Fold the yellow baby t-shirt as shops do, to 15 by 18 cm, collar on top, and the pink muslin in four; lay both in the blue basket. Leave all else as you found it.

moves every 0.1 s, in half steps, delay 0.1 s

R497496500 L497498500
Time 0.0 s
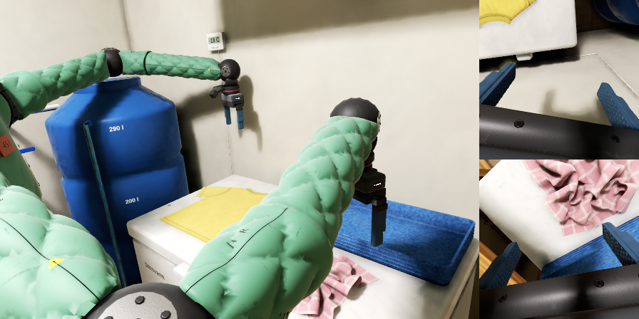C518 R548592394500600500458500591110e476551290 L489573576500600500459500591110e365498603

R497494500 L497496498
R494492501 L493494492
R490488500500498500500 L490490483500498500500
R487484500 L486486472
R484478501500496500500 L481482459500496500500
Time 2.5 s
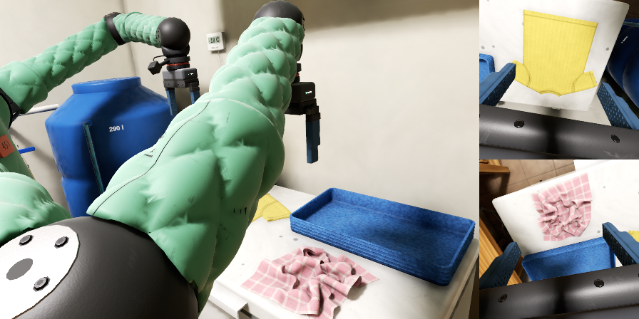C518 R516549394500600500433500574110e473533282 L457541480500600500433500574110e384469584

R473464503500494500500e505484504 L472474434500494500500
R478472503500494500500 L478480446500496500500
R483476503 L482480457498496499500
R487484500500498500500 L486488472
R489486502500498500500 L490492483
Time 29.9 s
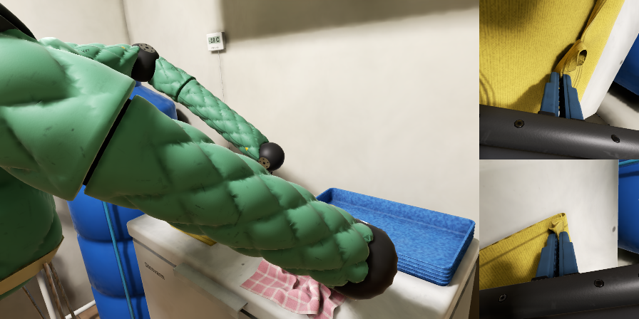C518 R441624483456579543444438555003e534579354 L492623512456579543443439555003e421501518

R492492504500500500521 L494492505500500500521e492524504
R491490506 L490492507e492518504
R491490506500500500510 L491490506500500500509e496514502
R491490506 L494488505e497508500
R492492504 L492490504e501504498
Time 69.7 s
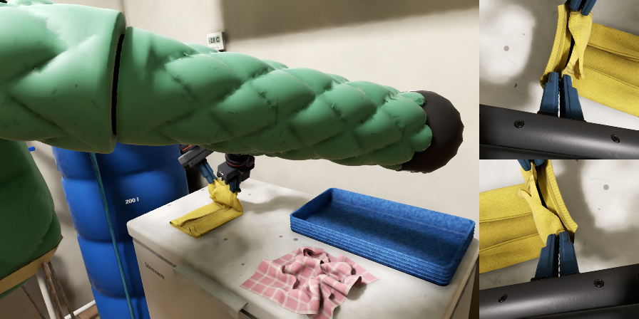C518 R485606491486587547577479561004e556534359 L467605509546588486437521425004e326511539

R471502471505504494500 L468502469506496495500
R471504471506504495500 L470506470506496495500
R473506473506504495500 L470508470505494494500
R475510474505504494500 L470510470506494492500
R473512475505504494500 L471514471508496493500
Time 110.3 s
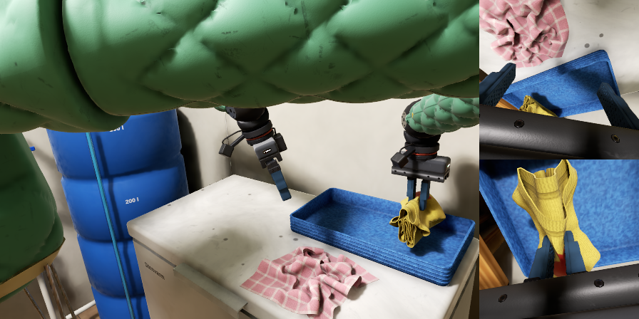C518 R598602429500600500429500570015e567500313 L517580428530595502494500600110e420496518

R496502499495500506500
R496506499489498512500
R496510499484498515500
R496512499481500519500
R495514496477500521500
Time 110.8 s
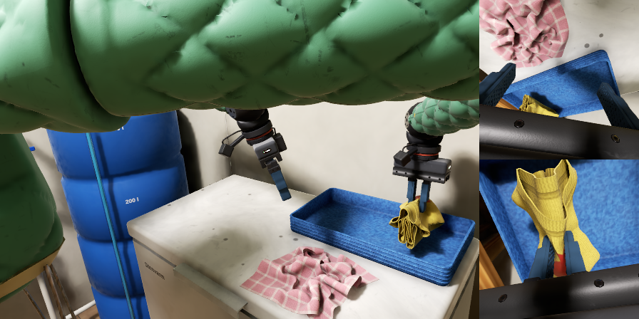C518 R598604429492599492428500570015e567502319 L517580428530595502494500600110e420496518

R495514496477500521500
R496512499479500522500e493528587
R496512499479500522500 L496496499
R496512499477500521500
R494510498479500519500
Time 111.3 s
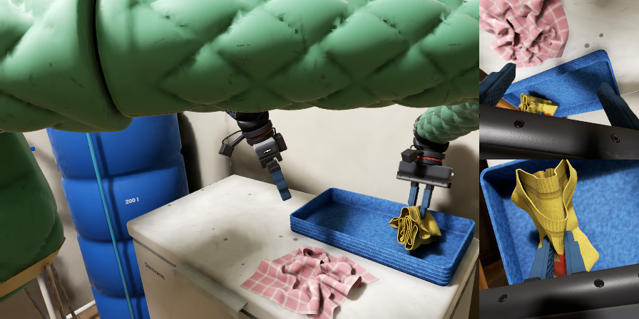C518 R598608428472592472429499570015e566507335 L517580428530595502494500600110e420496518

R496506499483500517500
R497506498488498513500
R497504498492498507500
R497502498496500502500
R496504499
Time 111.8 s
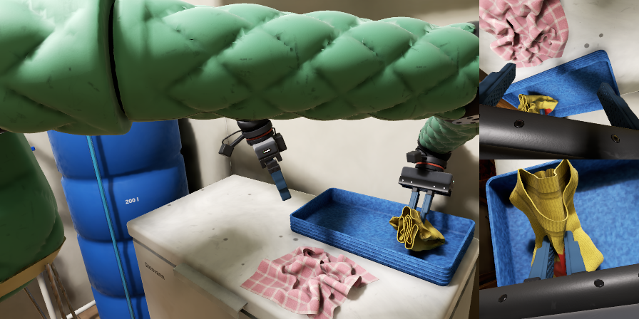C518 R598612428460582460428499570015e563513347 L517580428530595502494500600110e420496518

R496508499
R497508500
R498508499
R498508499
R497508498
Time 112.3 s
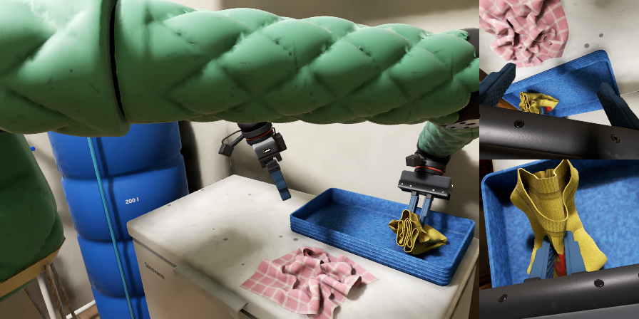C518 R598614428460582459428500570015e563515349 L517580428530595502494500600110e420496518

R496508499
R497506500
R497506500
R496508499
R496508499
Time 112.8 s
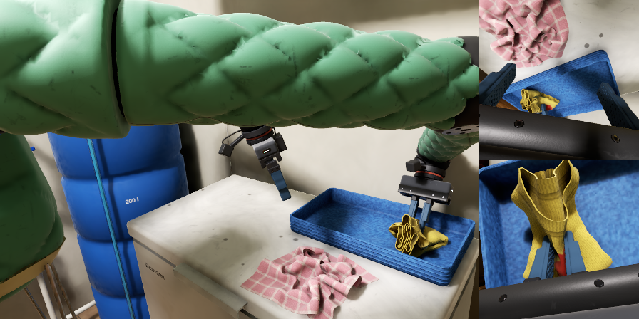C518 R598618428460582459428500570015e562517350 L517580428530595502494500600110e420496518

R498508499
R498506499
R496504499
hold
hold
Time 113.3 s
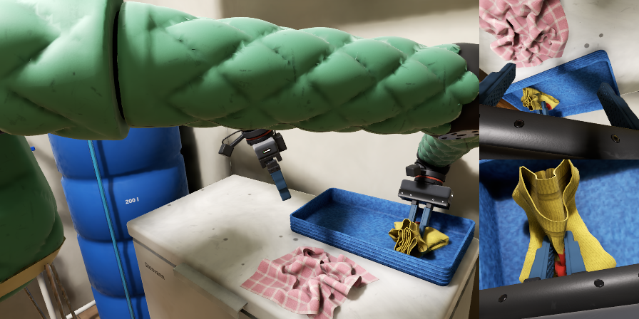C518 R598620428460582459428500570015e562518351 L517580428530595502494500600110e420496518

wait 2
R496500499
R497504498
R495506496
R494508498
R496506499
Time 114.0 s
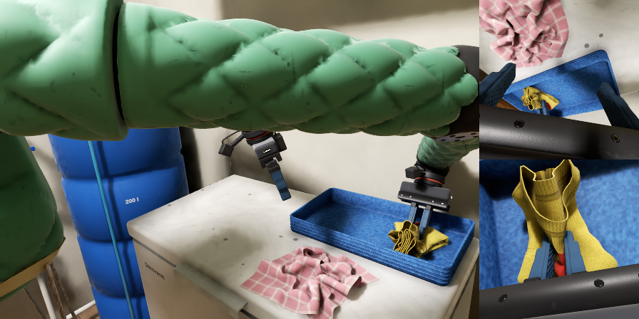C518 R597622428460582459428500570015e562519351 L517580428530595502494500600110e420496518

hold
hold
R497500500
hold
hold
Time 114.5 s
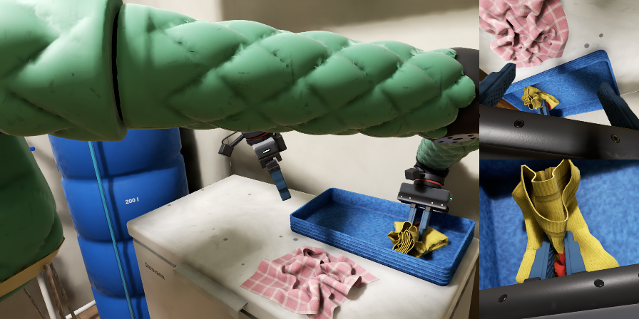C518 R597622428460582459428500570015e561520351 L517580428530595502494500600110e420496518

R497500498
hold
hold
hold
R496496499
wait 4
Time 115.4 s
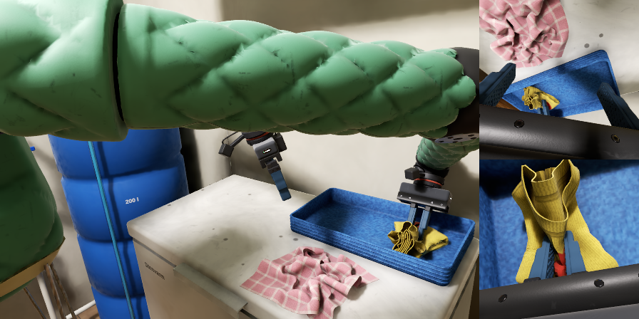C518 R597622428460582459428500570015e561520351 L517580428530595502494500600110e420496518

R496496499
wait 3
R496496499500500500508
R497500498
R498502499
R498500499
